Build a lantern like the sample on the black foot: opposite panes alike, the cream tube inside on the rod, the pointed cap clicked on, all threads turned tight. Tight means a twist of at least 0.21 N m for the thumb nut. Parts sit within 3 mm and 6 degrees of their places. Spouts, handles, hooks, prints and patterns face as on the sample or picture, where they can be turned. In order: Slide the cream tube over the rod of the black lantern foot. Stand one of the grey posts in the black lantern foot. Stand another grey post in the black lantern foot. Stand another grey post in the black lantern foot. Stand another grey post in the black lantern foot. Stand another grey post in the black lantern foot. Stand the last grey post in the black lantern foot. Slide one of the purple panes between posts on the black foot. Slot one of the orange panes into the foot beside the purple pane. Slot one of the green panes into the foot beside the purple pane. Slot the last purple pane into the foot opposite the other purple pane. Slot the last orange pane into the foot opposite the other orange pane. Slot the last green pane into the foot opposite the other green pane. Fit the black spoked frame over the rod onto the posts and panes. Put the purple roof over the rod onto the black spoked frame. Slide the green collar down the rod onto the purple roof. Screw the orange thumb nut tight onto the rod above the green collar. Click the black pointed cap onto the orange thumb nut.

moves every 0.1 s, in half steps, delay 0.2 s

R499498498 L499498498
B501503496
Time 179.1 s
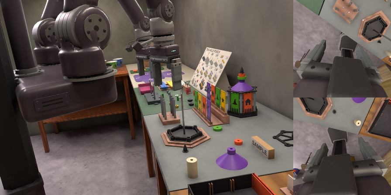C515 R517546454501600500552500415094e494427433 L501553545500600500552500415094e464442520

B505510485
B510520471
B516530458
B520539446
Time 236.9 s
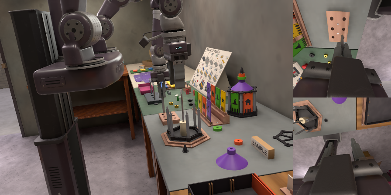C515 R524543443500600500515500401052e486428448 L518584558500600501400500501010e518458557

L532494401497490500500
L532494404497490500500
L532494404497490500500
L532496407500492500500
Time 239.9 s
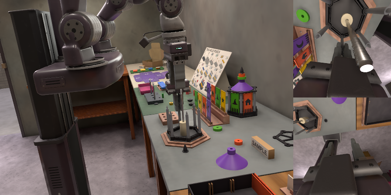C515 R524543442500600500515500401052e486428448 L531590519500600500401500488010e520464524

hold
hold
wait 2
L498500501500500500518
hold
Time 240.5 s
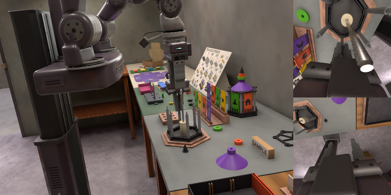C515 R524543442500600500515500401052e486428448 L531590519500600500401500488010e520464524

hold
hold
L498496501
L498472501
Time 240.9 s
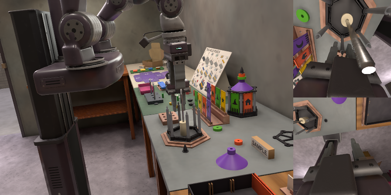C515 R524543442500600500515500401052e486428448 L531590519500600500401500488028e520464524

L500442500
L505418504500500500497
L516412508500500500497
L548440519
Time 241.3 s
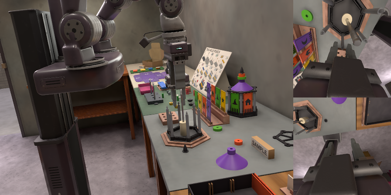C515 R524543442500600500515500401052e486428448 L532579520501600500401501488025e516454526

L580476531
L601496538
L603502539
L597510536
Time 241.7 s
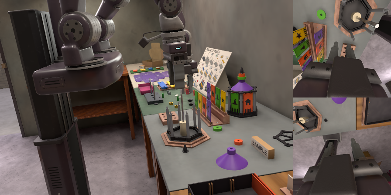C515 R524543442500600500515500401052e486428448 L547571525500600500401500488025e517452533

L585524535
L558556523
L526586510
L506586505
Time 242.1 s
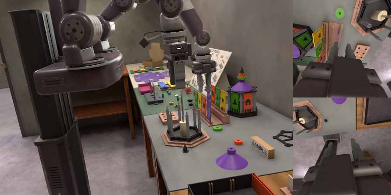C515 R524543442500600500515500401052e486428448 L565578532500600500401500488025e526463538

L500564503500498497500
L497534500
L496512498
hold
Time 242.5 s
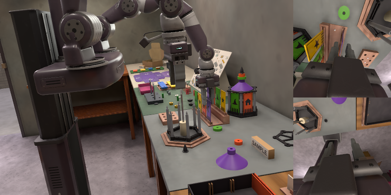C515 R524543442500600500515500401052e486428448 L567592533500600500401500488025e530475537

hold
L498498501
hold
hold
L498496501
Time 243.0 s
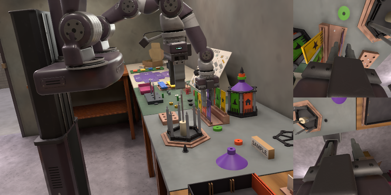C515 R524543442500600500515500401052e486428448 L566592532501600500401501488025e530476537

hold
hold
hold
L497498500500500500475
hold
